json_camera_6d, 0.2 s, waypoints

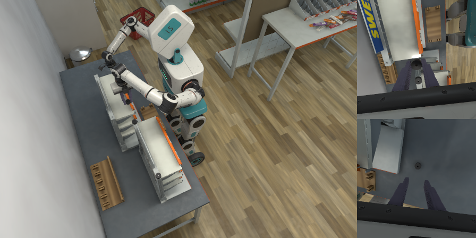R -477 -304 2045, 15 58 80, -48 -66 57, 43. L -300 -106 1510, 0 54 84, 90 -36 23, 29. Base. Camera 1709, -1 -54 -84
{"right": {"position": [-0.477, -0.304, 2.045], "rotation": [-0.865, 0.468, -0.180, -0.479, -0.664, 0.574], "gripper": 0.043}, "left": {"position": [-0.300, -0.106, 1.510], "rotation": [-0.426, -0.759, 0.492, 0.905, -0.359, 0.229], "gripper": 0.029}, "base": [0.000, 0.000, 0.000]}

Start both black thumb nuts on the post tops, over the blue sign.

{"right": {"position": [-0.480, -0.302, 2.051], "rotation": [-0.696, 0.636, -0.333, -0.702, -0.506, 0.501], "gripper": 0.043}, "left": {"position": [-0.300, -0.106, 1.510], "rotation": [-0.426, -0.759, 0.492, 0.905, -0.360, 0.228], "gripper": 0.000}, "base": [0.000, 0.000, 0.000]}
